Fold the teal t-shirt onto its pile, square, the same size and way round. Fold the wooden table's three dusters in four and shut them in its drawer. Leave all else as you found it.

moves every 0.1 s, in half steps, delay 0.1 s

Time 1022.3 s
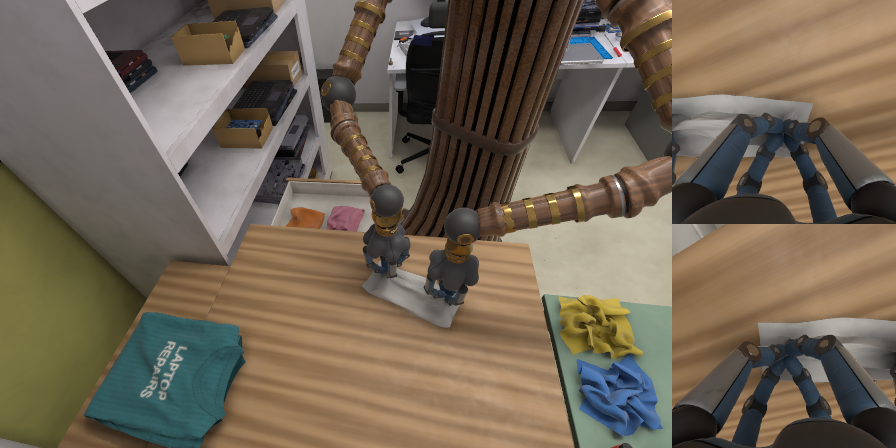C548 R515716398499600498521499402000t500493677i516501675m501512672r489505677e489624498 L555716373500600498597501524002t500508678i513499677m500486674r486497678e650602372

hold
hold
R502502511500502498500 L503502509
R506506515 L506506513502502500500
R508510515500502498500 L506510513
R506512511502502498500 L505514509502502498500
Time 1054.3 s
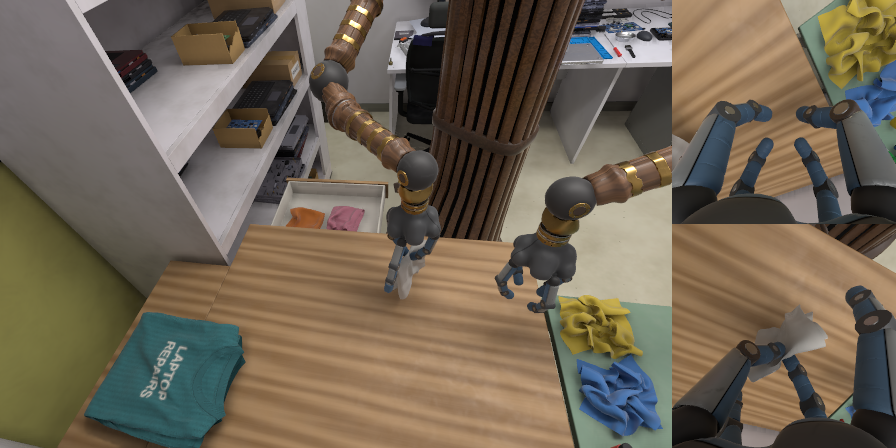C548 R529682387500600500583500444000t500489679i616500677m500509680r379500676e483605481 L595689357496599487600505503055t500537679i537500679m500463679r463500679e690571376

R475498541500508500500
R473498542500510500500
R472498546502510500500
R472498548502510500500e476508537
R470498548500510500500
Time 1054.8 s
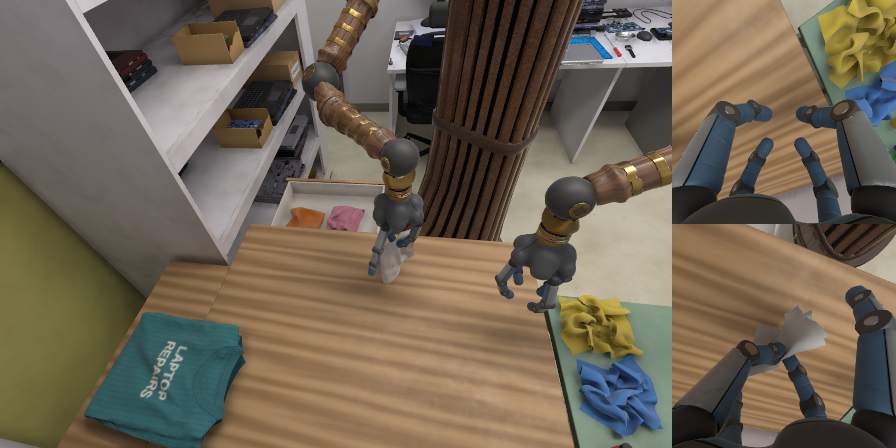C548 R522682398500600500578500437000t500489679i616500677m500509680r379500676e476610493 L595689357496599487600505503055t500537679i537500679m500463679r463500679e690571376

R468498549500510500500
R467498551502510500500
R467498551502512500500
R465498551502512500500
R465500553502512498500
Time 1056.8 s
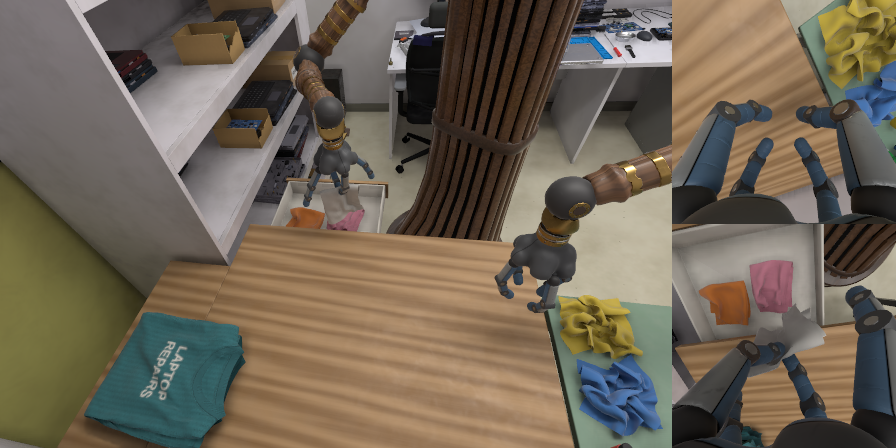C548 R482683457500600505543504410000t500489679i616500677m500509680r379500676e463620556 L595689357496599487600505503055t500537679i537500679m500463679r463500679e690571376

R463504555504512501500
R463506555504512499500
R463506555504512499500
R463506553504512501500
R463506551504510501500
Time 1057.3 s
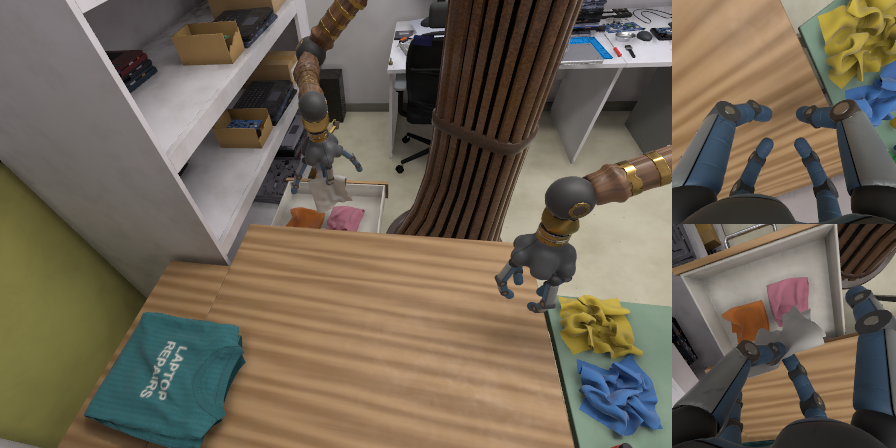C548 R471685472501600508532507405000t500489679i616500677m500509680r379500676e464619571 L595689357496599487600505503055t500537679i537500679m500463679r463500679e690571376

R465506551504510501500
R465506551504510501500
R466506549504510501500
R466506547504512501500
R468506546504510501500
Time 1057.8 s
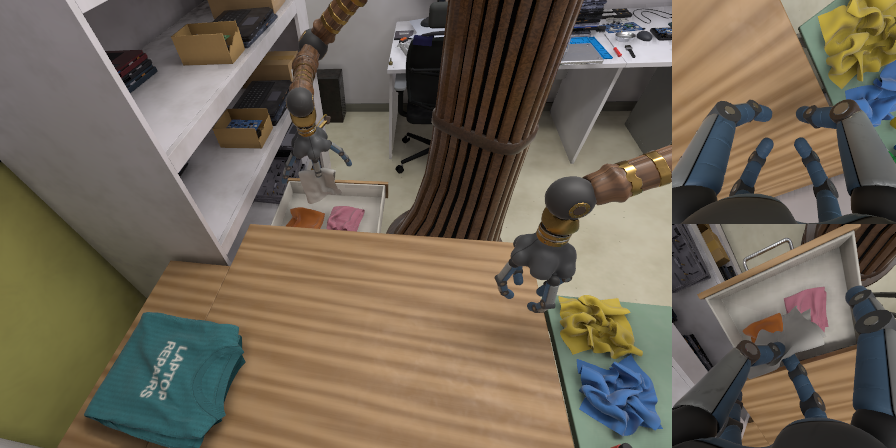C548 R462687486502599511522510403000t500489679i616500677m500509680r379500676e466617583 L595689357496599487600505503055t500537679i537500679m500463679r463500679e690571376

R468506546504510501500
R469506544504510501500
R471506542504508501500
R473506540502508500500
R474506536502508500500
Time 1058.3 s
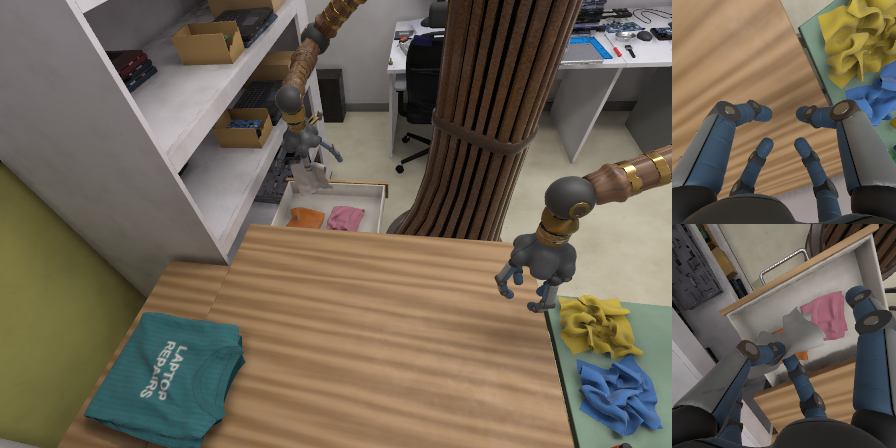C548 R453689498503599514513513402000t500489679i616500677m500509679r379500676e468615591 L595689357496599487600505503055t500537679i537500679m500463679r463500679e690571376

R476506535502508500500
R477506533502508502500
R479504529502506502500
R489502518
R497500508
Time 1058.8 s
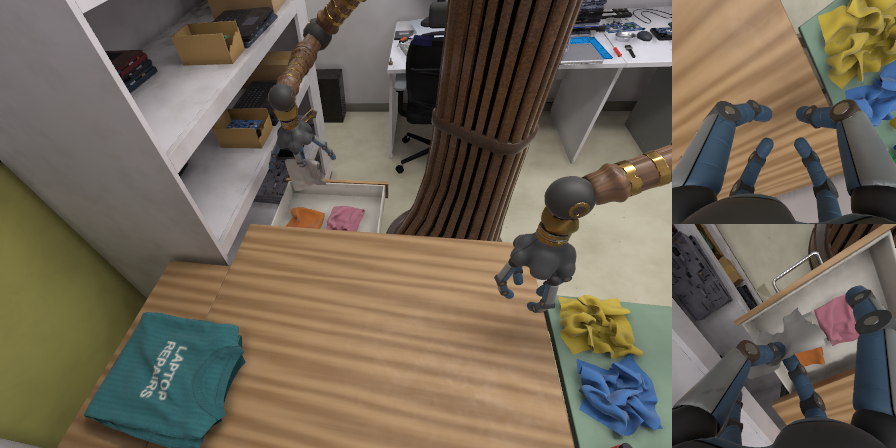C548 R446691507503599515506515401000t500489679i616500677m500509679r379500676e470614597 L595689357496599487600505503055t500537679i537500679m500463679r463500679e690571376

hold
hold
hold
hold
hold
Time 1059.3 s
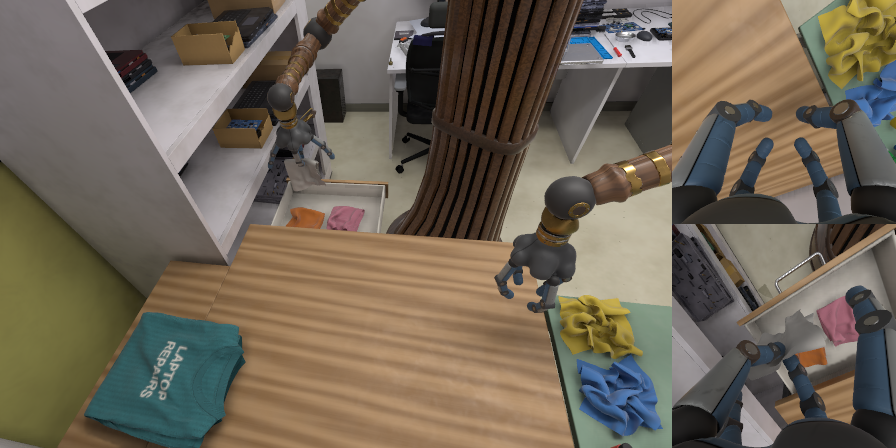C548 R446691507503599515506515401000t500489679i616500677m500509679r379500676e470613597 L595689357496599487600505503055t500537679i537500679m500463679r463500679e690571376

hold
hold
hold
hold
hold
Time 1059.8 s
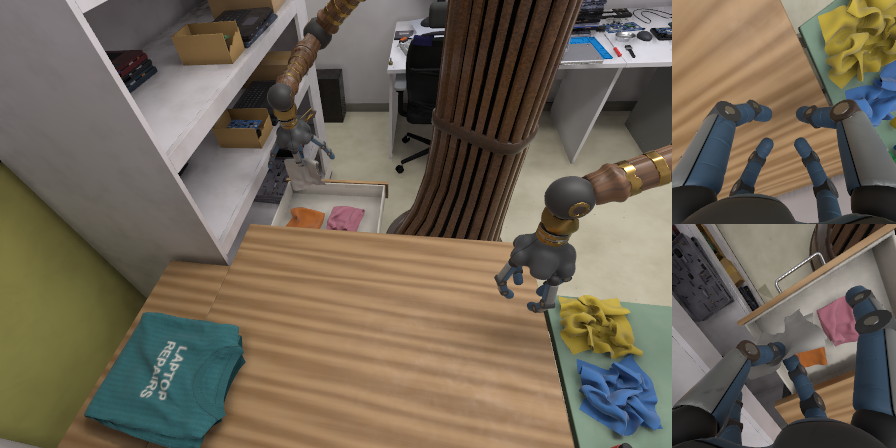C548 R446691507503599515506515401000t500489679i616500677m500509679r379500676e470613597 L595689357496599487600505503055t500537679i537500679m500463679r463500679e690571376

hold
hold
hold
hold
hold
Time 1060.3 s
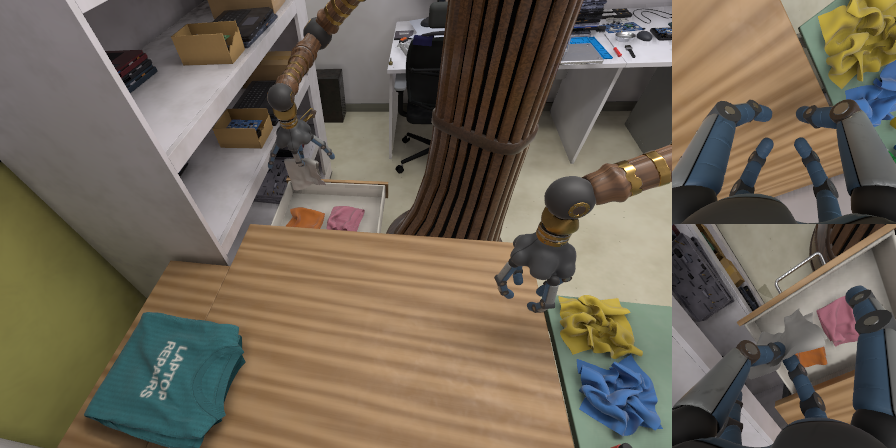C548 R446691507503599515506515401000t500489679i616500677m500509679r379500676e470613597 L595689357496599487600505503055t500537679i537500679m500463679r463500679e690571376

hold
hold
hold
hold
R506506501
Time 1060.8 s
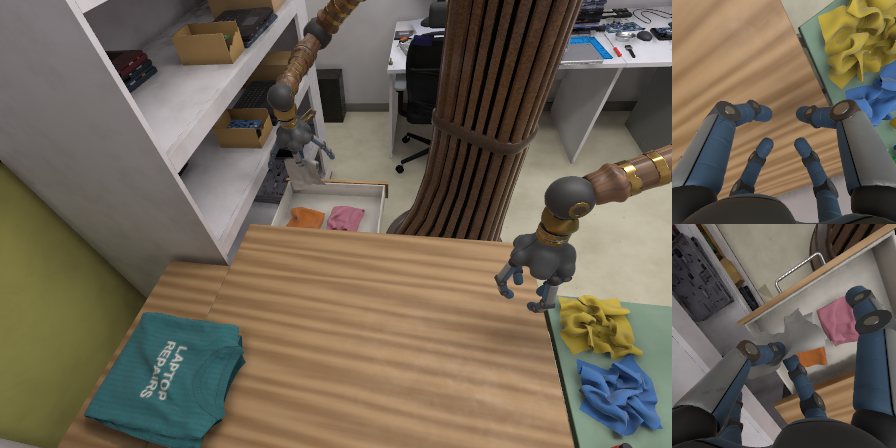C548 R446691507503599515506515401000t500489679i616500677m500509679r379500676e470613597 L595689357496599487600505503055t500537679i537500679m500463679r463500679e690571376

R512514500502502498500
R514520498
R515522496e500504490
R516524499502500500500
R514526500
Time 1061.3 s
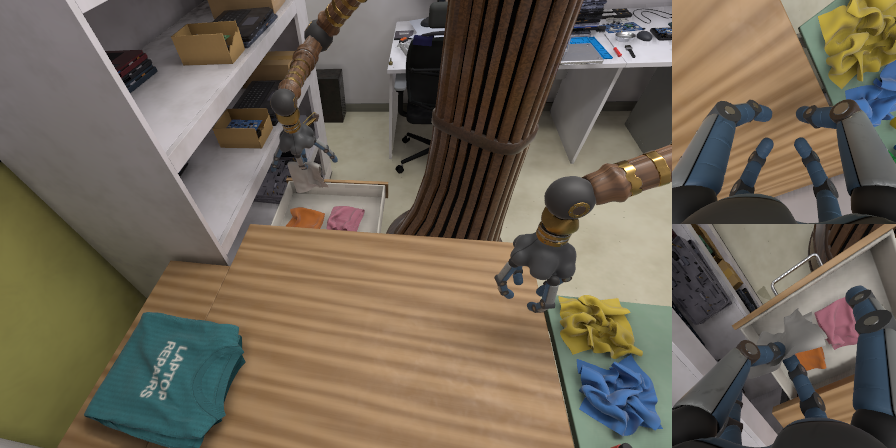C548 R449695507504599517505516401000t500489679i616500677m500509679r379500676e471615596 L595689357496599487600505504055t500537679i537500679m500463679r463500679e690571376

R514528500502502500500
R512530500
R510530502502500500500
R508530503504500499500
R505532505
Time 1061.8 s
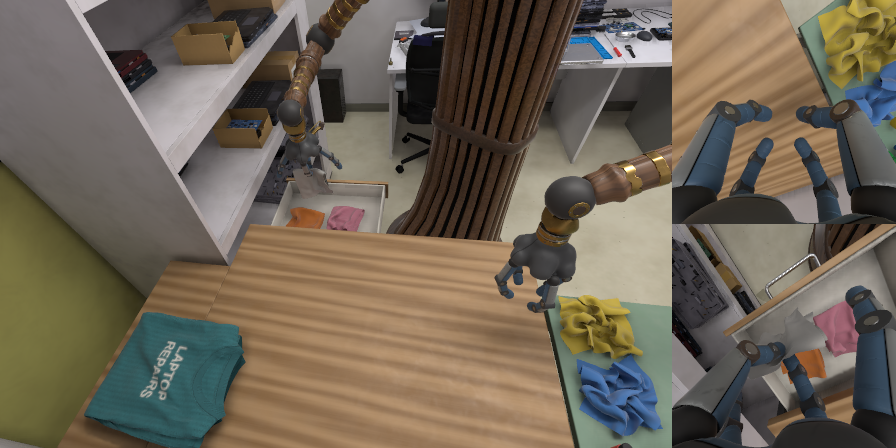C548 R452703506504598519504519402000t500489679i616500677m500508679r379500676e472617594 L595689357496599487600505503055t500537679i537500679m500463679r463500679e690571376

R503532507502500500500
R502530511502500500500
R502528512502500500500
R503522517502500500500
R505514521
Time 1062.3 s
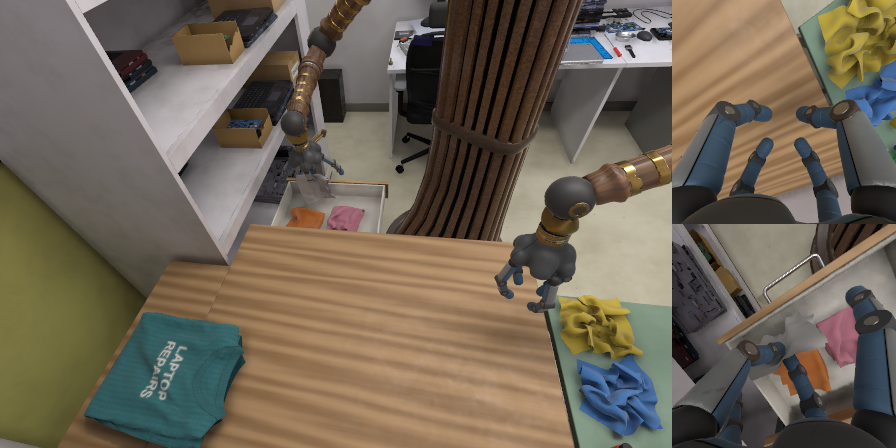C548 R453712508505597522505522402000t500489679i616500677m500508679r379500676e474620592 L595689357496599487600505503055t500537679i537500679m500463679r463500679e690571376

R504510523502500500500
R504508527
R503506529
R504502525
R504500515
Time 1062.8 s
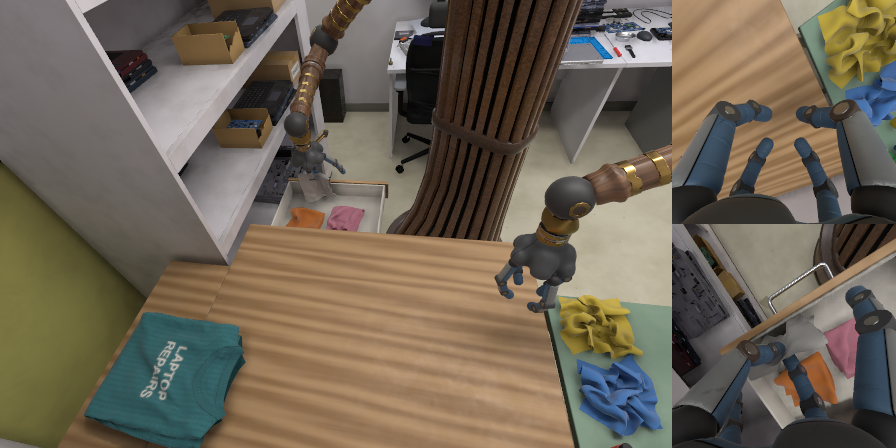C548 R454715514504597523505523403000t500489679i616500677m500508679r379500676e475619596 L595689357496599487600505503055t500537679i537500679m500463679r463500679e690571376

hold
hold
hold
hold
hold
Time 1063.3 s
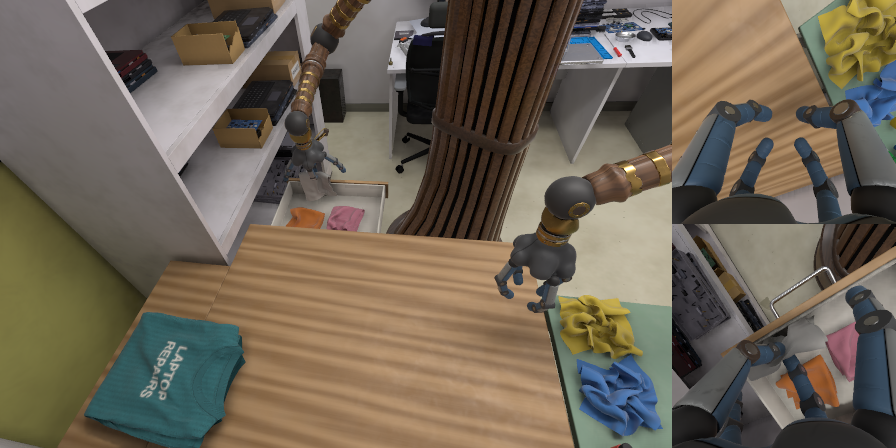C548 R454715516505597523505523403000t500489679i616500677m500508679r379500676e476619597 L595689357496599487600505503055t500537679i537500679m500463679r463500679e690571376

hold
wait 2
R500508500
R500516498
R500520498502502500500
R499518496
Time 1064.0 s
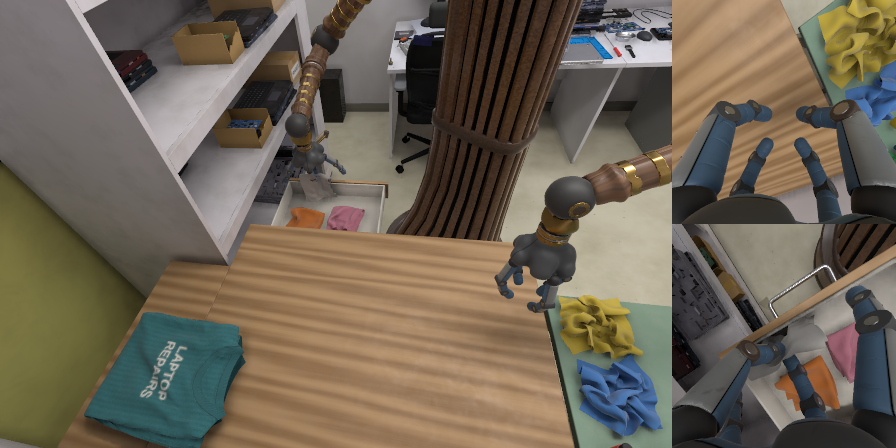C548 R454718515505597524504523403000t500489679i616500677m500508679r379500676e476619596 L595689357496599487600505503055t500537679i537500679m500463679r463500679e690571376

R497516493
R497514491
R498512486
R499510482500500500500
R498510477502500500500
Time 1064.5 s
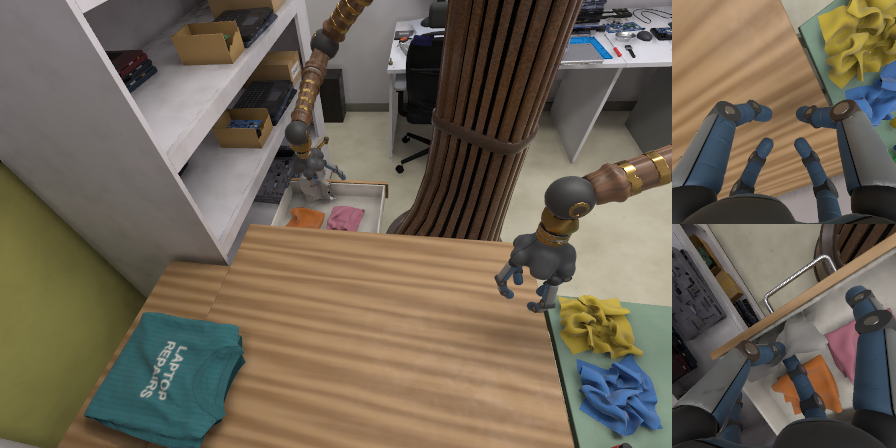C548 R454722512505597524504524403000t500489679i616500677m500508679r379500676e476621592 L595689357496599487600505503055t500537679i537500679m500463679r463500679e690571376

R494510475502500500500
R496512477
R495514479502500500500
R497516479
R497516479
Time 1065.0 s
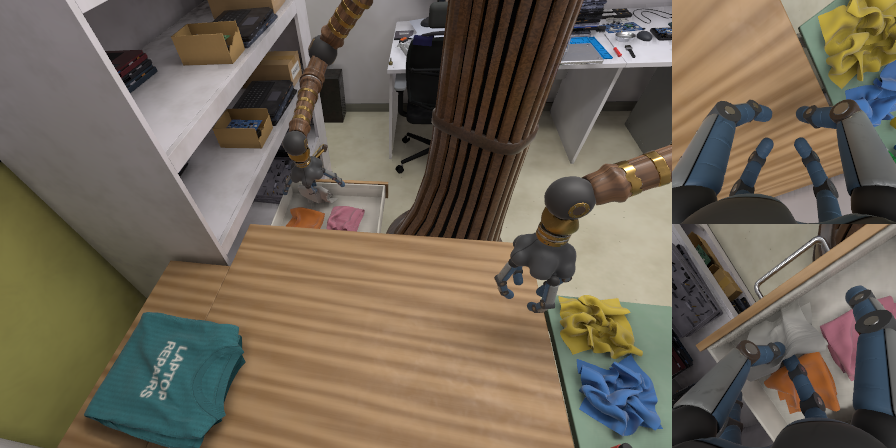C548 R452726505506596527504527404000t500489679i616500677m500508679r379500676e474624583 L595689357496599487600505503055t500537679i537500679m500463679r463500679e690571376

R495516481500500500500
R497518481
R497518481500500500500
R497518481502500500500
R497516483
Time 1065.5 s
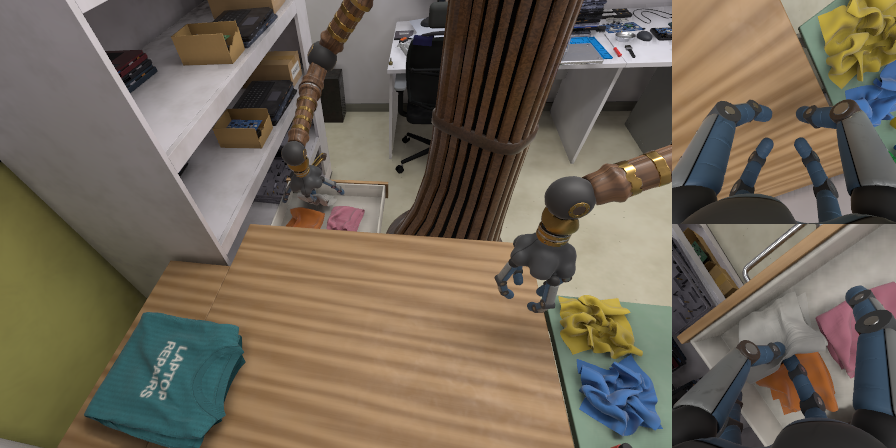C548 R451731499506596528504527404000t500489679i616500677m500508679r379500676e473626575 L595689357496599487600505503055t500537679i537500679m500463679r463500679e690571376

R497516483
R498516486500500500500
R498516486502500500500
R498514488
R498514488
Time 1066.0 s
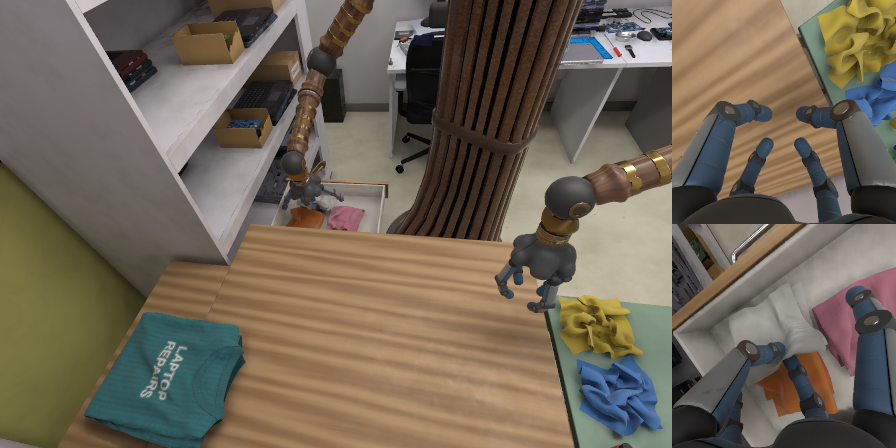C548 R450736495506595530504529405000t500489679i616500677m500508679r379500676e473627567 L595689357496599487600505503055t500537679i537500679m500463679r463500679e690571376

R498512489502500500500
R499510492
R499506496
hold
hold
